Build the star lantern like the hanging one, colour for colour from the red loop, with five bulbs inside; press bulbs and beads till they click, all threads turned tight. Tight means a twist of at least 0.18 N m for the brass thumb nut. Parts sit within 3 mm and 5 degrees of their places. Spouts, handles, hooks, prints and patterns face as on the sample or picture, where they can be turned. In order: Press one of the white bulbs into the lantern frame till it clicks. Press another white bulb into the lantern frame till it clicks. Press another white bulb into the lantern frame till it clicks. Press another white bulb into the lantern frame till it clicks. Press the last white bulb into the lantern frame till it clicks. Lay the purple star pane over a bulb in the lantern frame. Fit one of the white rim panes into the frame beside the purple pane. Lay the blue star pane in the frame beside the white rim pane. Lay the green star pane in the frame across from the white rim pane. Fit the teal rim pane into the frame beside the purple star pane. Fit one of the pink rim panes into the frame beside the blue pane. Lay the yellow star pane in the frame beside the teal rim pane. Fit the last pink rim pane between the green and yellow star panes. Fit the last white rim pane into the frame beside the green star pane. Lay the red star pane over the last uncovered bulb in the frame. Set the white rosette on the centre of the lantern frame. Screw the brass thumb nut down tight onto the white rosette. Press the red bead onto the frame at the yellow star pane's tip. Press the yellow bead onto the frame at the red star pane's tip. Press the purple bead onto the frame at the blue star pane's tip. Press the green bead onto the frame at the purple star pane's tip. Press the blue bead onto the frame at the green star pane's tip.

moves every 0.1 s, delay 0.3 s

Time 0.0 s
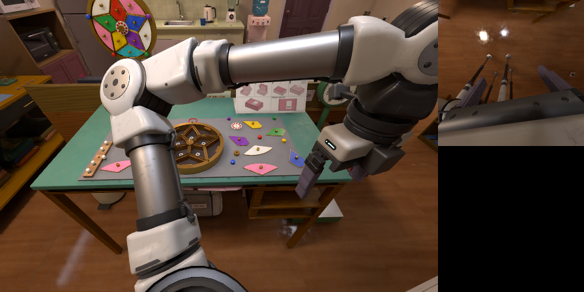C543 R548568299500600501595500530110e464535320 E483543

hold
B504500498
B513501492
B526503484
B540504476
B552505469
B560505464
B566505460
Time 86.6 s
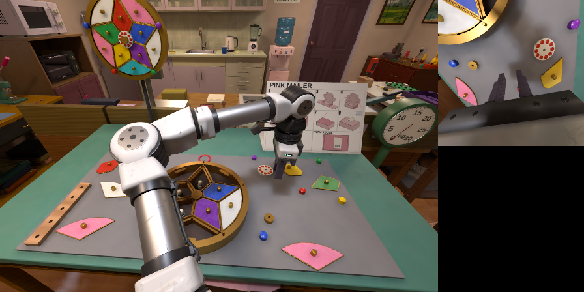C535 R543597353499600500515500599024e462551322 E504535

R558504510
R556510509501501500500
R547517508501501499500
R532524506
R517526504
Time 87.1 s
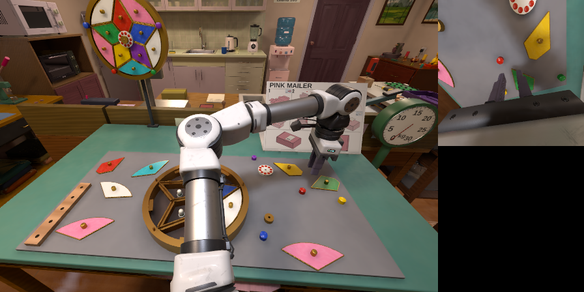C535 R576597358499600500516500599024e491551331 E504535

R506520502
R501512500
R499505500
hold
hold
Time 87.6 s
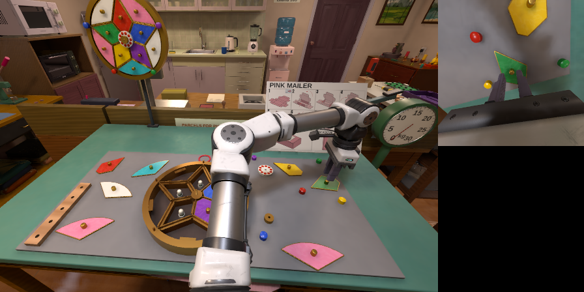C535 R591607361500600501517499599024e505557332 E504535

hold
R502506500
R503512500
R503515500
R501512500
R500507500
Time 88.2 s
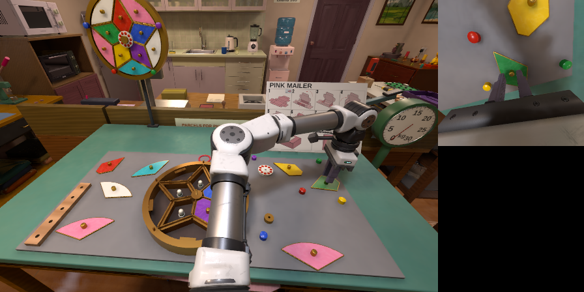C534 R591609361500600501517499599024e504558333 E504535

hold
hold
R500500500500500500476
hold
hold
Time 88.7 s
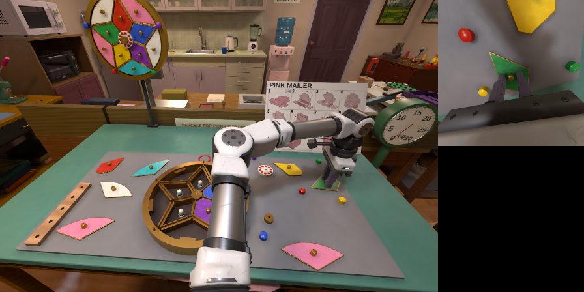C535 R591614361500600501517499599024e505560333 E504535

hold
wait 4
R500493500
R499484500
R493469500
R484461499500501500500
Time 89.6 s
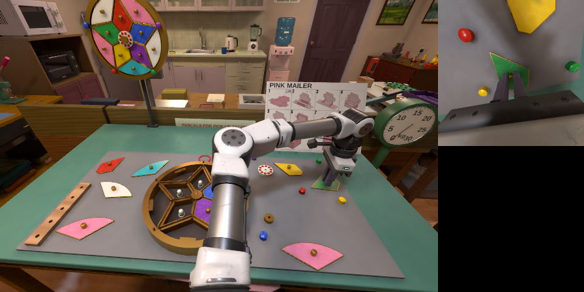C535 R591614361500600501517499599011e505560333 E504535

R468462497500504500500
R454472495500506500500
R445483495500508501500
R442492494499509501500
R441498494499509501500
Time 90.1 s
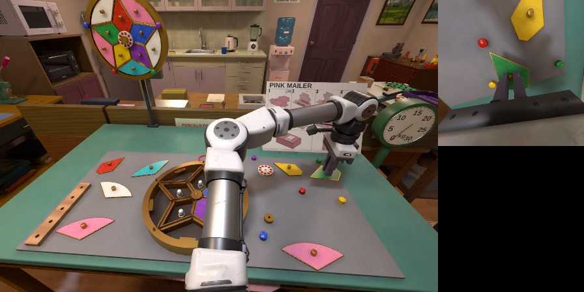C534 R585600360500600501519499598011e499553332 E504535

R441500494499509500500
R441500493499510500500
R441500493500510500500
R441500494500509501500
R441500494500509501500
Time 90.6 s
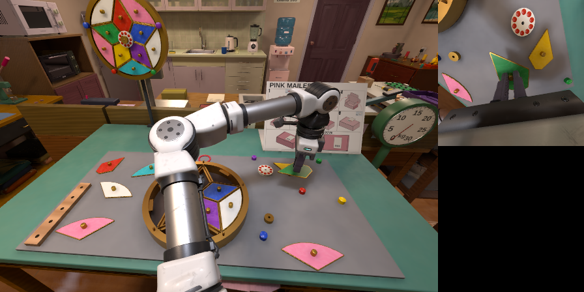C535 R557596357500600501533499594011e472551327 E504535

R441500494499509500500
R441500494499509500500
R441500494499509500500e459499463
R442500494500509501500e462495460
R442499494500509501500
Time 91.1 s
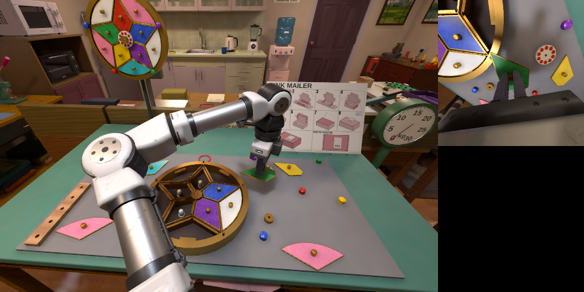C535 R527596354500600501549499587011e447555315 E504535

R442499494500510501500e468501460
R441501494500510500500e472497457
R441500494500509500500e475500458
R443500494500509500500e478506462
R446501495500509501500e483497462
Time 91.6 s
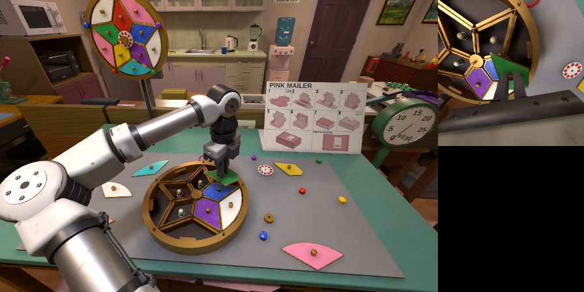C535 R497595351499600501562500578011e428556295 E504535

R454505495500507501500e488495468
R465509496500504501500e491501477
R480512498e494507488
R492511500
R499507500
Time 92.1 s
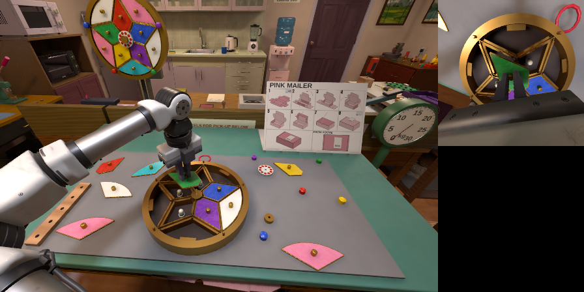C535 R472596348499600501573500568011e418555275 E504535

R501503500
hold
hold
R500505500
R500510500
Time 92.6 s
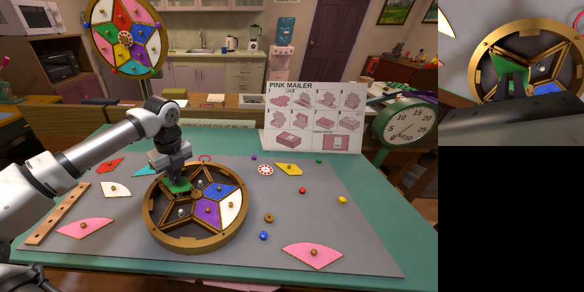C535 R464600348499600500574501567011e416557272 E504535

R500512500
R500510500
R500508500
R500507500
R500504500
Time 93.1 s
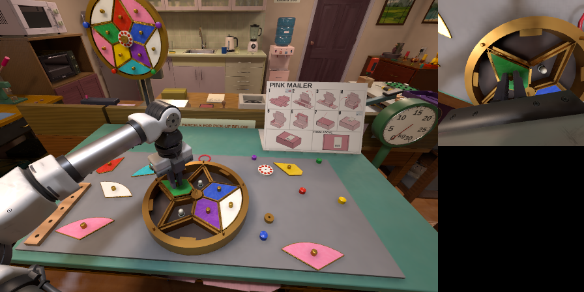C535 R464604348499600501574501567011e415559272 E504535

hold
hold
R500501500500500500513
hold
hold
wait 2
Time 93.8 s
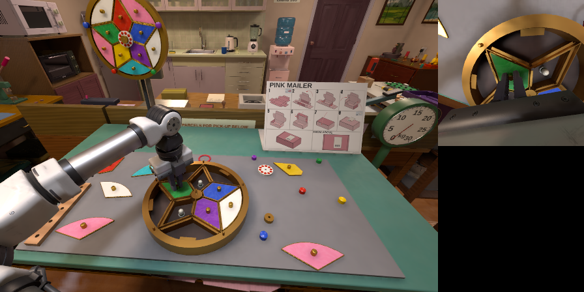C534 R464606348499600500574501567011e415560272 E504535

hold
R500496500
R500489500
R494481505
R485475514
R474478525
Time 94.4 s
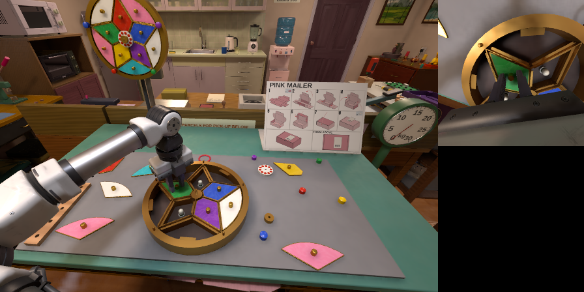C535 R464606347499600500574501567024e415560272 E504535

R465488534500501500500
R459498540
R457502541500502500500
R457505541
R459511539
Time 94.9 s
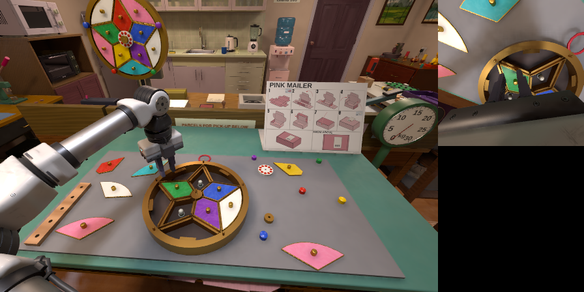C534 R455596356499600500575500567024e417557276 E504535

R466518533500501501500
R477525523
R487525513
R495520505
R499513501
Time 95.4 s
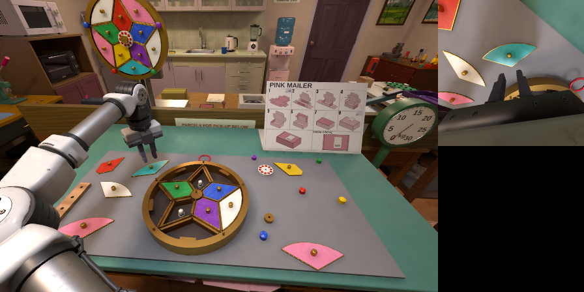C534 R436599374500600500576500565024e422560288 E504535

hold
R500502500
R500500500
hold
hold
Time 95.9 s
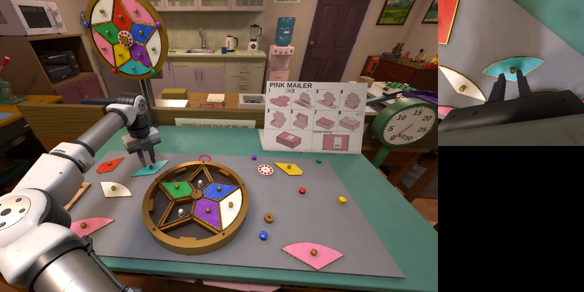C535 R432608379499600500576501565024e422565290 E504535

hold
R501506502
R502512504
R502514504
R501511502
R500507500
R500504500
hold
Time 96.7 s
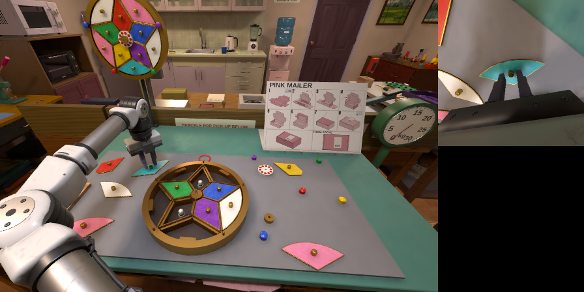C535 R432611380499600500576501565024e422566291 E504535

hold
R500500500500500500476
hold
hold
hold
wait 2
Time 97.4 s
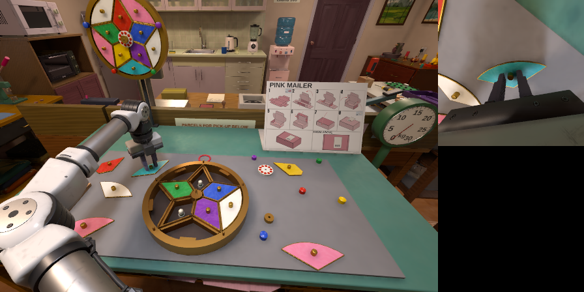C535 R432614380499600500576501565024e422567291 E504535

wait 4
R500494500
R500487499
R500481499
R501479498
R503479496500499500500
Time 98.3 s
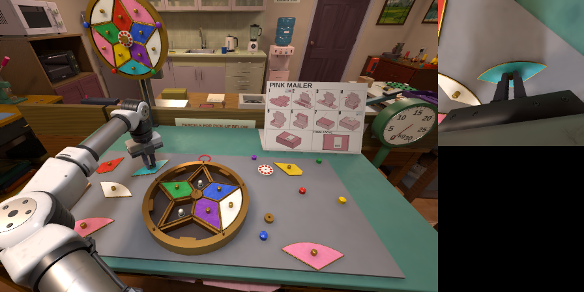C535 R432613380499600500576501565011e422567291 E504535

R505479493500497500500
R507482490500491500500
R508484488500486500500
R510487486500482500500
R511489484500481500500
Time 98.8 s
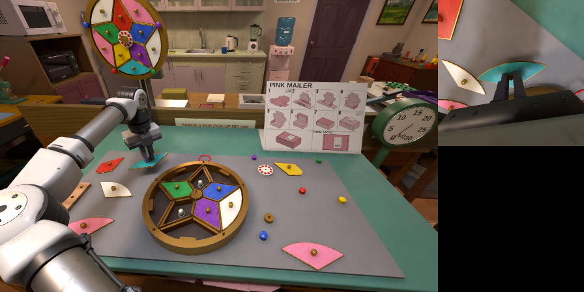C535 R434602378499600500574501567011e422562290 E504535

R512492483500480499500
R512493483500480499500
R512495483500480500500
R513497482500481500500
R513498482500480500500
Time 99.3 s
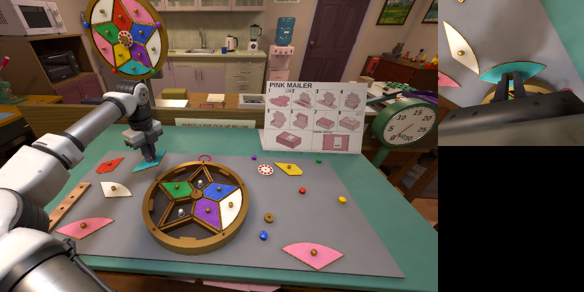C535 R439597370499600500549500587011e420558284 E504535

R513499482500480499500
R513499482500480499500
R512500481500481499500
R512499481500480500500
R513499482500480500500
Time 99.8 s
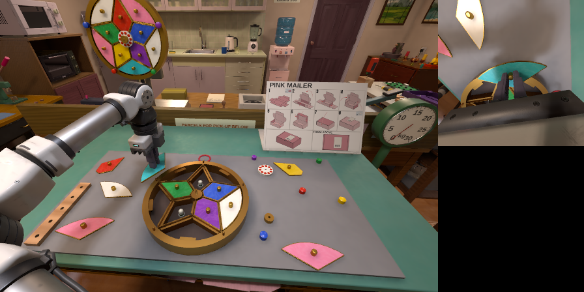C535 R446596361499600501517500599011e418554277 E504535

R513499482499480500500
R513500482499481500500
R513500482500480500500
R513500482500480499500
R512500482500480499500
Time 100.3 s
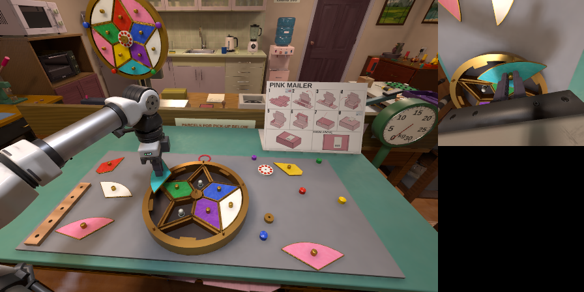C535 R452595352499600500482500598011e417551270 E504535

R513500482500481499500
R513499482500481500500e499496489
R513499481500480500500e497504492
R512500482500480500500e497503492
R513500482500480500500e499497490
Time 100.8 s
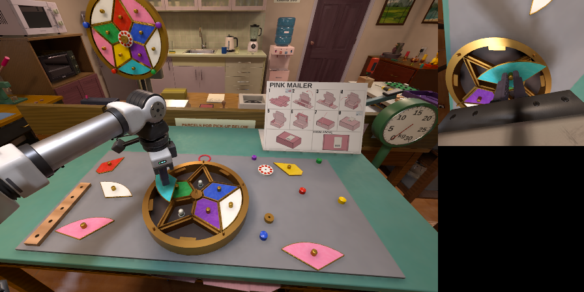C535 R459596343499600500450499587011e417547263 E504535

R513500482499480500500e499499492
R513500481499480500500e497505493
R513500482500481499500e498503492
R513499482500481500500e501493489
R513499482500480500500e502491489
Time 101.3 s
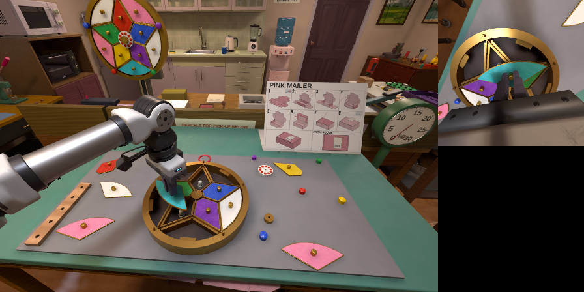C534 R465596334499600500423499564011e416547258 E504535

R513500482500480500500e500498492
R512500482500480499500e498504493
R512501482500480500500e499502494
R513501482500481500500e498504496
R513502482499482500500e497506498
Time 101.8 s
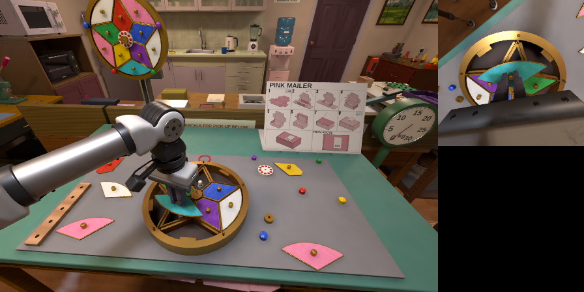C535 R471596324499600501406499535011e416546254 E504535

R512505483499486499500e497506497
R510508485500491500500
R507510490
R503510496500499500500
R501507500
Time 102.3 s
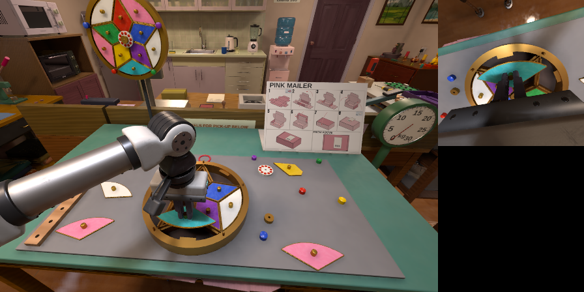C535 R478597316499600500400499506011e415548251 E504535

R500503501
R500501500
hold
hold
hold
R500505500
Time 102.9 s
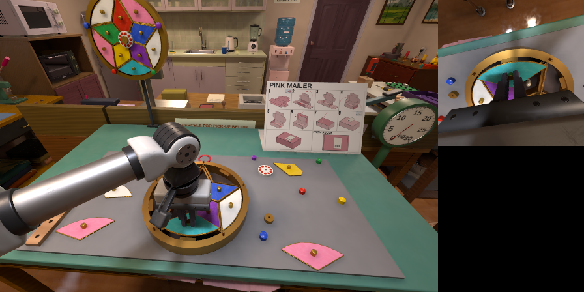C534 R479601314499600500400499504011e415549251 E504535

R500509500
R500511500
R500510500
R500508500
R500507500
hold
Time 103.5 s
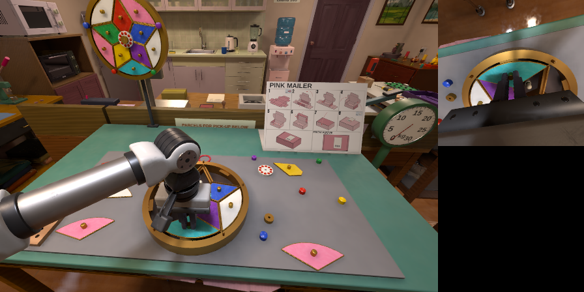C535 R479604314499600500400499504011e414550251 E504535

hold
R500502500500500500513
hold
hold
hold
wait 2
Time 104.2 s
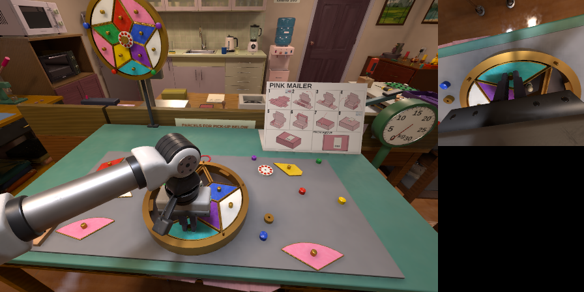C534 R479606314499600500400499504011e414551251 E504535

R500498500
R500493500
R501486500500501500500
R511479498500504500500
R524476496500507500500
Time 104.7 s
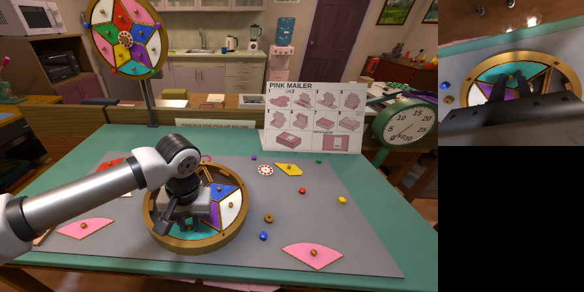C535 R479607314499600500400499504024e414551251 E504535

R540483494500511500500e510487532
R550492492500515500500e510499551
R556499491500517500500e514501560
R556500492500517500500e520502565
R556500491499517500500e528500566
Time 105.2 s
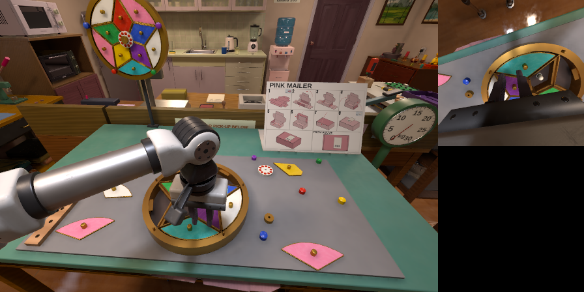C534 R490597312499600500401499515024e416546257 E504535

R556500491499518499500e534499564
R557501492500518499500e541503565
R557501492500517499500e547501560
R556501492500517500500e554504558
R555502492500517500500e557506552
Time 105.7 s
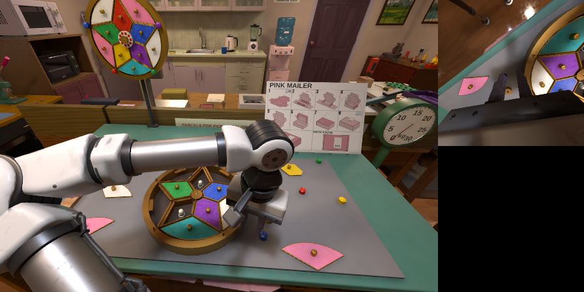C535 R516597308499600500409499542024e428546289 E504535

R554508491500517499500e557506544
R549514492500516499500e552503533
R535521494500513499500
R521525497500509499500
R509521499
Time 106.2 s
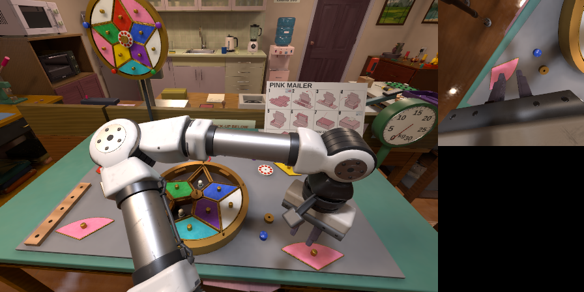C535 R547599304499600501428499569024e455547317 E504535

R503514500
R500507500
R499504500500500500500
R500501500
hold
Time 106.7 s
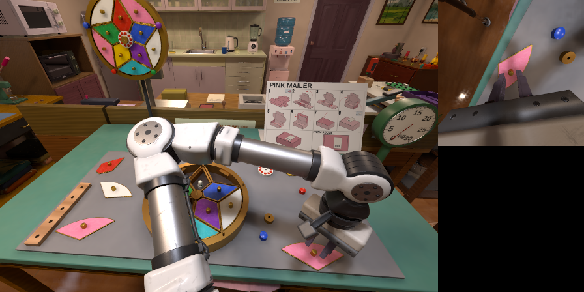C535 R555608303500600501435499576024e467550324 E504535

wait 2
R501506500
R503512501
R503514500
R501511500
R500507500
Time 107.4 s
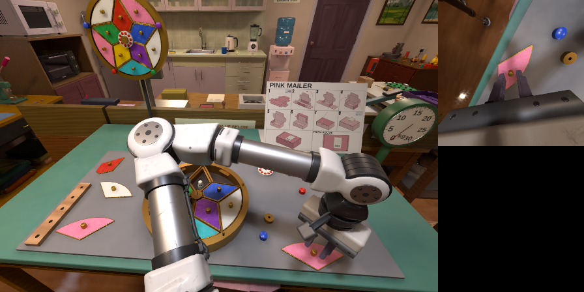C534 R555610303500600501435499576024e467551324 E504535

hold
R500501500
hold
R500500500500500500476
hold
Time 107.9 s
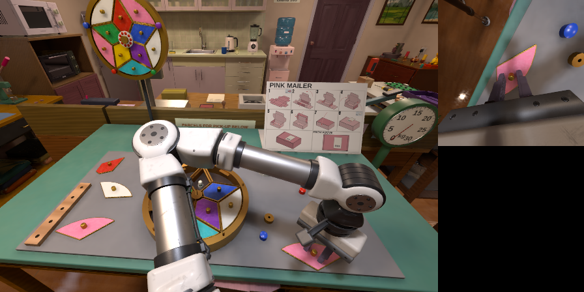C535 R555615303500600501435499576024e468552325 E504535

hold
hold
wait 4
R500492500
R499483501
R494468506
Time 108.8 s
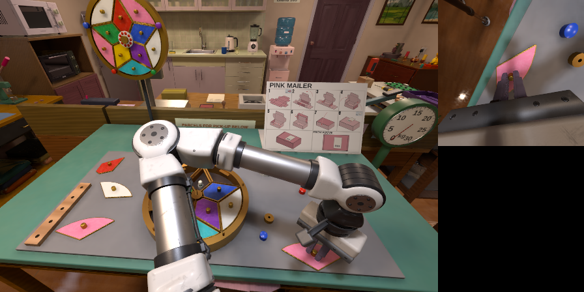C535 R555615303500600501435499576011e468552325 E504535

R488459512500502500500
R478461524500506500500
R468471533500509500500
R461484541500511501500e462521487
R458493543500513501500e464523486
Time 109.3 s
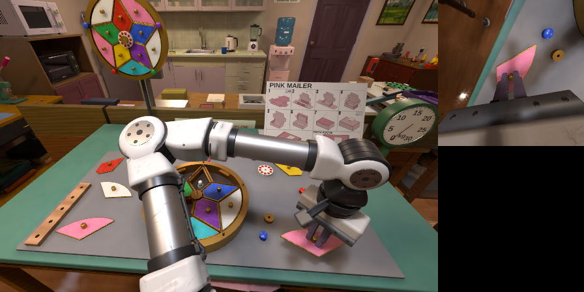C534 R552602306500600501437500578011e464549323 E504535

R458499543500514501500e465510479
R458500544501514500500e467501475
R458500544501513500500e472495474
R458500544501513500500e477501479
R458500544500514501500e481505484
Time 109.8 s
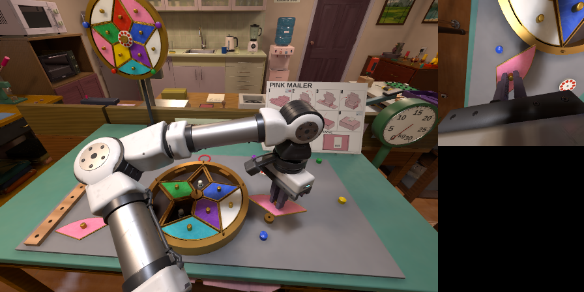C535 R532595326499600500455500589011e446555314 E504535

R458501544500514501500e486498485
R459501543500514500500e489497487
R460501541501513500500e491504492
R466505535501510500500
R475510527501507501500
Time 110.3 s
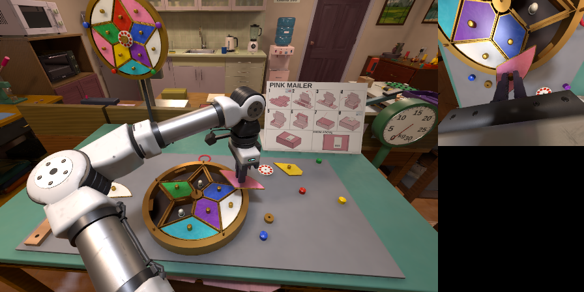C535 R513595346499600500474500597011e435556304 E504535

R486512515
R495511506
R499507501
hold
R501501500
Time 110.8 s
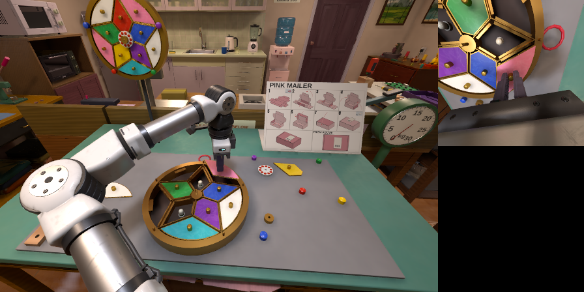C535 R498599362499600500489499599011e432559302 E504535

hold
hold
hold
R500505499
R500510499
R499512500
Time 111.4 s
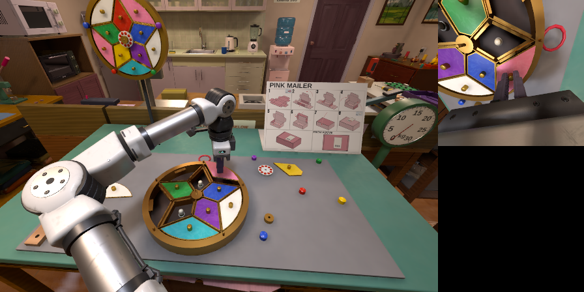C535 R498601362499600501489499599011e432560303 E504535

R499510500
R500508500
R500507500
hold
hold
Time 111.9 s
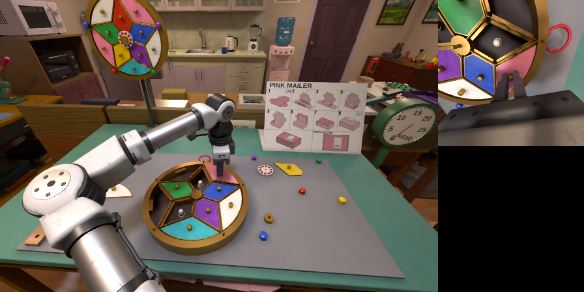C535 R498604362499600501489499599011e431562302 E504535

R500501500
hold
hold
R500501500500500500513
hold
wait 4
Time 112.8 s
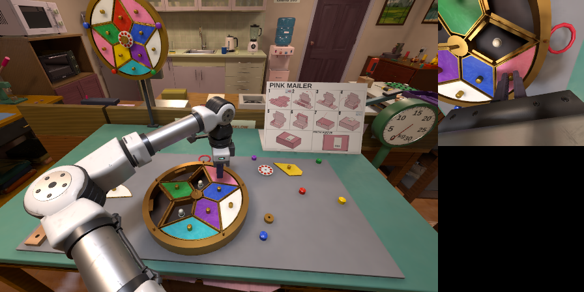C534 R498606362499600500489499599011e431563303 E504535

R500496500
R500489500
R507480502500502500500
R520474506500504500500
R536478510500506500500
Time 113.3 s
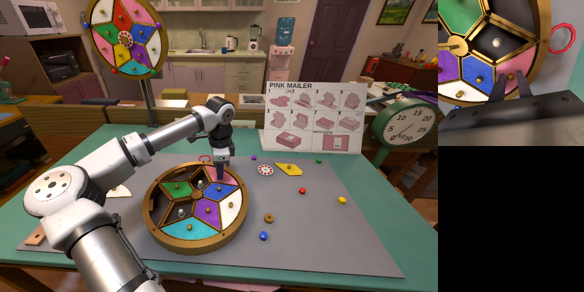C535 R498606362499600500489499599024e431563302 E504535

R549488514500508500500
R555497516500510500500
R558500517500511500500
R558501516500511500500
R558501516501511500500
